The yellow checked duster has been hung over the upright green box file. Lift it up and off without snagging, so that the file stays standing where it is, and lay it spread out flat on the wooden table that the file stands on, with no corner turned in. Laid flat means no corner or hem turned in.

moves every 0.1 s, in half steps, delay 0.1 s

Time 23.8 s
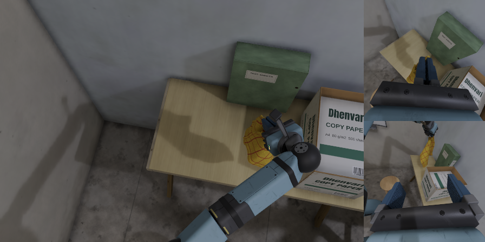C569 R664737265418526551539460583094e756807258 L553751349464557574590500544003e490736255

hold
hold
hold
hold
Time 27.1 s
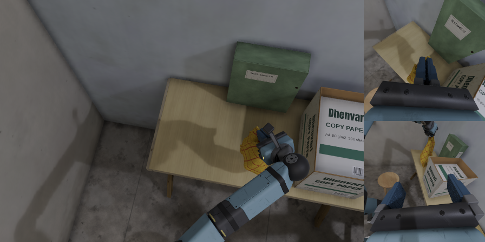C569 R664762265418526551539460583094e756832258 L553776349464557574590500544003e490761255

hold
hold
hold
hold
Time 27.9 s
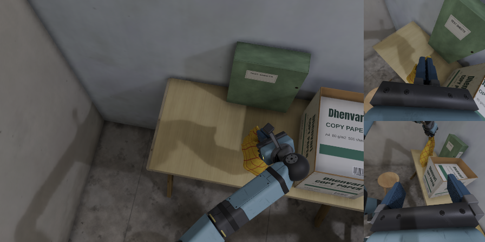C569 R664762265418526551539460583094e756832258 L553776349464557574590500544003e490761255

hold
hold
hold
L486510505
L472524511
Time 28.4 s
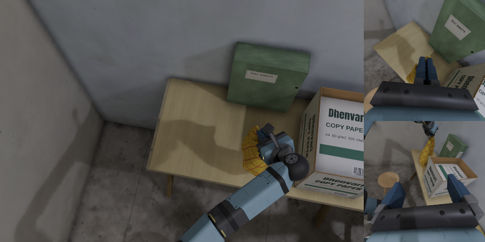C569 R664762265418526551539460583094e756832258 L553776349464557574590500544003e490761255

L458536516
L447544521501498498500
L444548521
L443550523e474542488
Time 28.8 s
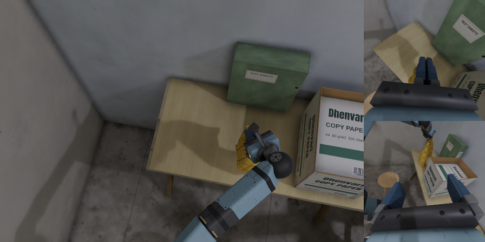C569 R664762265418526551539460583094e756832258 L543785353464557573590500544003e486766253

L443550523
L444552521
L447552521
L447556521
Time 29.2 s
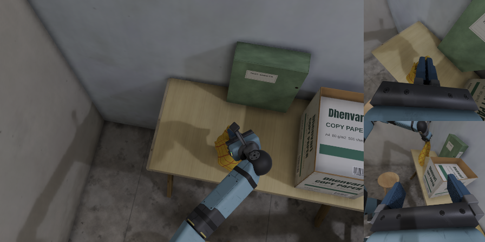C569 R664762265418526551539460583094e756832258 L530796358464557573590500544003e480775250

L447558521
L447556521
L448556519
L450556520
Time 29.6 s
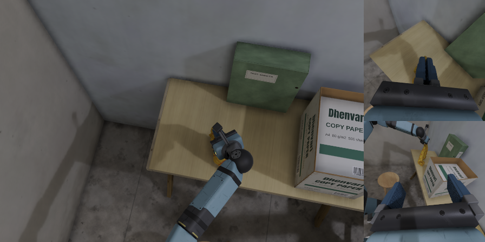C569 R664762265418526551539460583094e756832258 L518809363464557573590500544003e477781248

L450554520
L451552519
L455550517
L455552517
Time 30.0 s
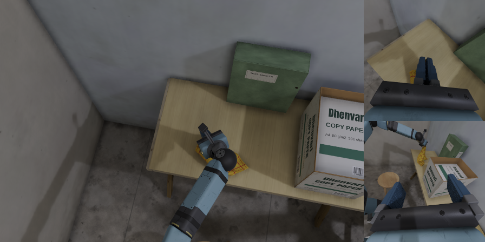C569 R664762265418526551539460583094e756832258 L508821367464557574590499544003e475786246

L454552518e498504499
L455550517e503490502
L457548518e506494509
L457550518e504502508
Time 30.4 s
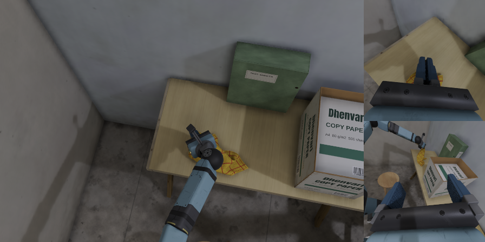C569 R664762265418526551539460583094e756832258 L497832371464557574590499544003e475786247

L455554517e508496513
L455552517e509494514
L457548518e511496518
L455550517e515494524
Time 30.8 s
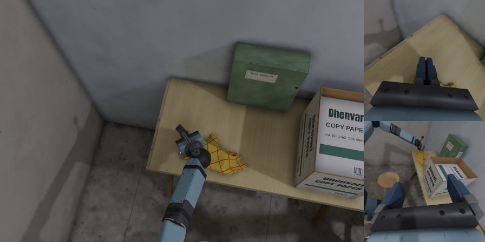C569 R664762265418526551539459583094e756832258 L488844375464557574590499544003e477786249

L457550518e516494525
L459546515e518494526
L467538511e518492523
L478526509e512498517
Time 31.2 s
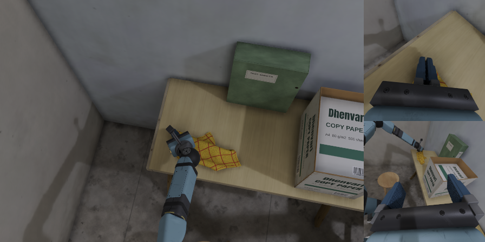C569 R664762265418526551539460583094e756832258 L478854379464557574590499544003e480784255

L488512506e506502509
Le502500504
hold
hold
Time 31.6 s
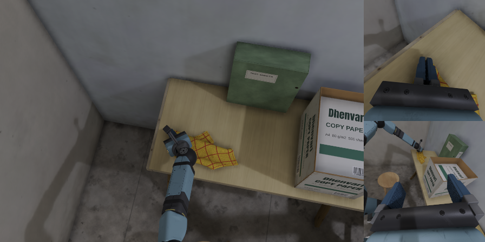C569 R664762265418526551539459583094e756832258 L476857380464557574590499544003e482784257

hold
L500502500500500500527
hold
hold
hold
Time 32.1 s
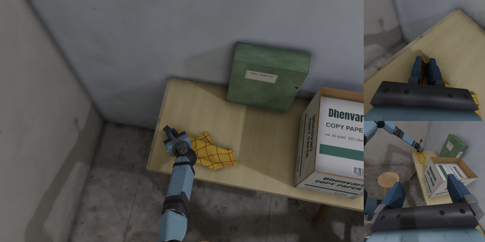C569 R664762265418526551539460583094e756832258 L476857380464557574590500544027e482784257

L500496500
L501482498
L502464494
L506448492
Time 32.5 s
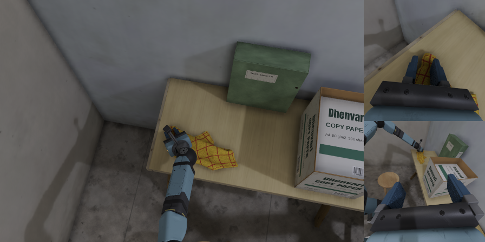C569 R664762265418526551539460583094e756832258 L476855380464557574590499544030e482783257

L510442490500502500500
L520450493497508500500
L533462499493514500500
L548476503490522497500
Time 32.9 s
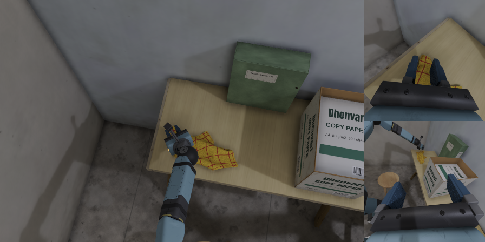C569 R664762265418526551539459583094e756832258 L479844378466558574591500542030e480780252

L558488503490528497500
L562492504488528499500
L564492505487528498500
L564490505487530498500
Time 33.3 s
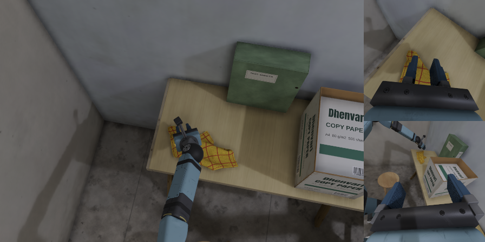C569 R664762265418526551539459583094e756832258 L491840378481564574597501524030e482774252

L560490503488530496500
L553492502490526497500
L546496502491522498500
L536496502491516498500
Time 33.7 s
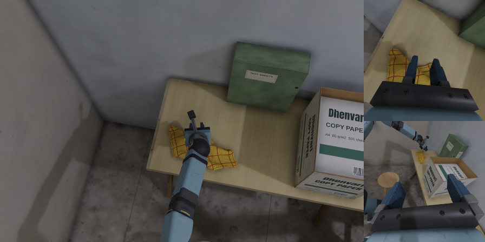C569 R664762265418526551539459583094e756832258 L504838379498571570600501503030e484771254

L524498501494512498500
L512498501
hold
hold
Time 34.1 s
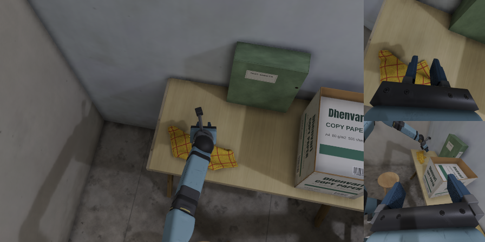C569 R664762265418526551539460583094e756832258 L510837379505574567600500493030e485772256

L502514501500502500484
L503530502
L505546504500504500500
L508552503500504500500
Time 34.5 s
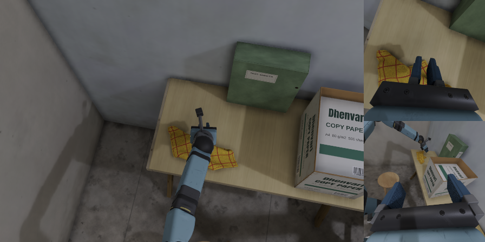C569 R664762265418526551539459583094e756832258 L510841380505574567600500492014e485773257

L508554503500504500500
L508552503500506500500
L504544501
L502536501
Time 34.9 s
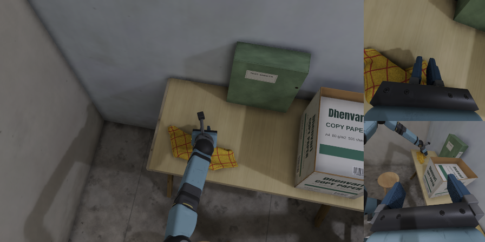C569 R664762265418526551539460583094e756832258 L512852380508574567599500489014e487776261

L500530500e503514510
L500526500
L500514500
hold
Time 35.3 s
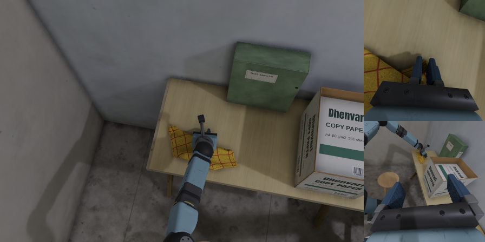C569 R664762265418526551539460583094e756832258 L512859381508574567599499488014e488779263

hold
hold
L504506515
L507506530500500500500
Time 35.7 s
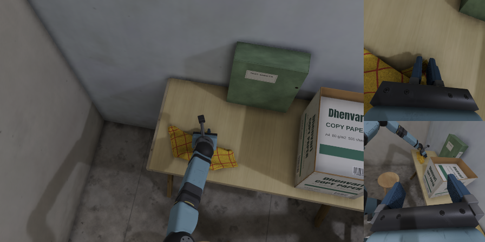C569 R664762265418526551539459583094e756832258 L512859381508574567599500488014e488779263

L511506543
L511506548502500501500
L512506551503500500500e539506541
L512504551e542504541
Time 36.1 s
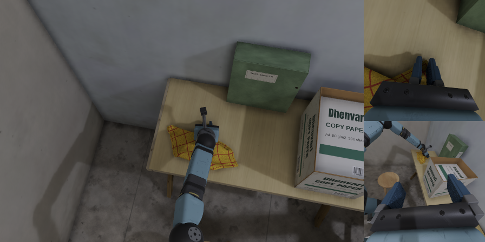C569 R664762265418526551539459583094e756832258 L515859390508573568599500488014e493781270

L513506552e543510542
L513506550e555498546
L512504541502500501500e562484544
L511506536e565482541
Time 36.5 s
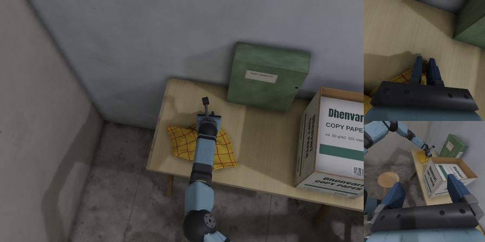C569 R664762265418526551539459583094e756832258 L517859401509573568599499488014e503781279

L508506533e568482536
L505504526501500498500e562486534
L504504518e551488525
L503504510502500501500e530492513
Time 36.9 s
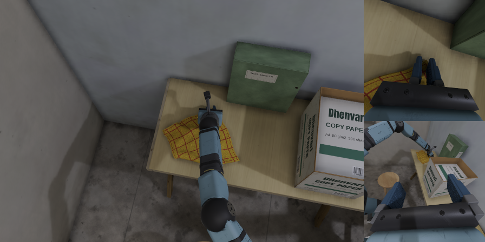C569 R664762265418526551539459583094e756832258 L519859407509572569599499488014e517778287

Le512498507
hold
hold
L498488499500500500540
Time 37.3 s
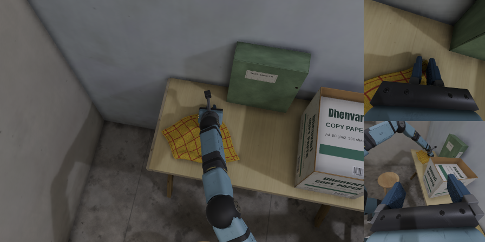C569 R664762265418526551539459583094e756832258 L519859407508572569599500488014e521776289

L498470496500500500540
L494454491500498500540
L490448487500496500540
L475464486503486500533
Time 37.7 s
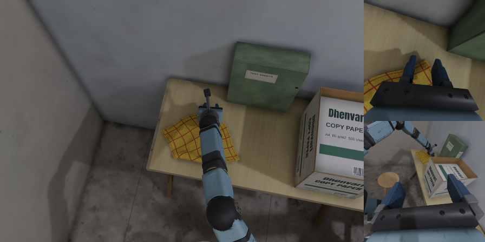C569 R664762265418526551539460583094e756832258 L518852406508572569599500489048e520771287

L461486486504476501500
L454496485506474502500
L454498485507472500500
L458500486506476499500e517486500
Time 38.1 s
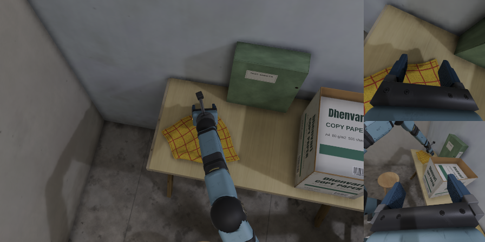C569 R664762265418526551539460583094e756832258 L509848403495569572600501506070e523764285

L466500489504480501500e506492499
L468502489503482502500e501496498
L474502491503484500500e503496500
L478504493503486500500e502500501
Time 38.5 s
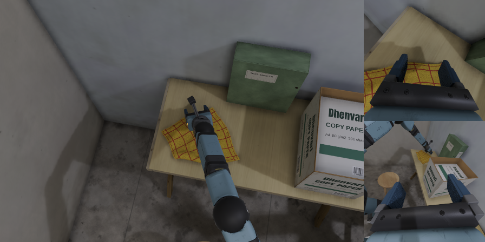C569 R664762265418526551539459583094e756832258 L502849400484566573598500521070e525762285

L479504494504486501500e502500501
L480512493503488500500e503504502
L485520494503488500500e502510507
L488530496502490501500e503518510
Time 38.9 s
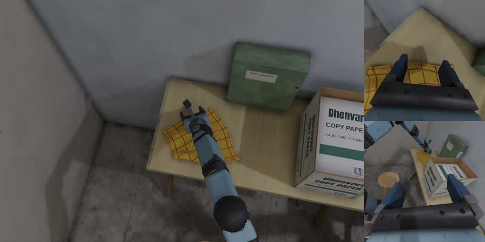C569 R664762265418526551539459583094e756832258 L497850398477565573595500531070e525762285

L492536497500494500500e492524507
L494536498500496500500e474528501
L496530499500496500500e464528495
L498520499500496500500e469522495
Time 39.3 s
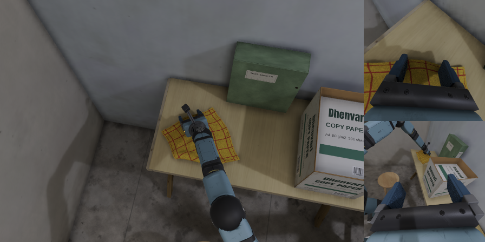C569 R664762265418526551539460583094e756832258 L495858398473564572594500535070e523767286

L498508499
hold
hold
L500506497
L503508490498506499500
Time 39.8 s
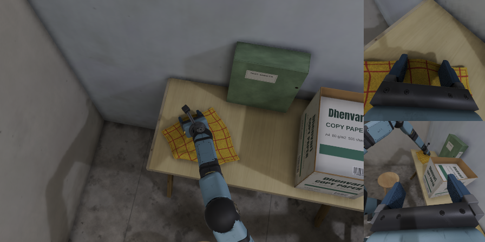C569 R664762265418526551539459583094e756832258 L495859398472564572593500536070e519769285

L510508480498512499500
L515508469498518499500e437502461
L517508463498522499500e429504452
L520506460498522499500e439500455
